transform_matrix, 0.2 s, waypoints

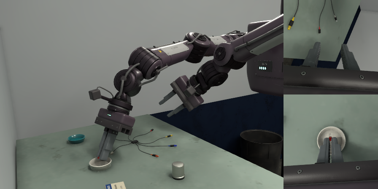R 782 -26 31, 48 13 -87, 28 -96 1, 3. L 502 -141 93, 43 -68 -60, 31 -51 80, 40. Camera 956 593 319, -43 -88 -20, -89 45 -6
right matrix: 0.830 0.282 0.480 0.782 0.249 -0.959 0.133 -0.026 0.498 0.009 -0.867 0.031; gripper: 0.003
left matrix: 0.849 0.312 0.427 0.502 0.528 -0.515 -0.675 -0.141 0.009 0.799 -0.602 0.093; gripper: 0.040

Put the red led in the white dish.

right matrix: 0.831 0.283 0.480 0.780 0.250 -0.959 0.132 -0.028 0.497 0.010 -0.867 0.023; gripper: 0.000
left matrix: 0.849 0.312 0.427 0.503 0.528 -0.514 -0.676 -0.141 0.009 0.799 -0.601 0.093
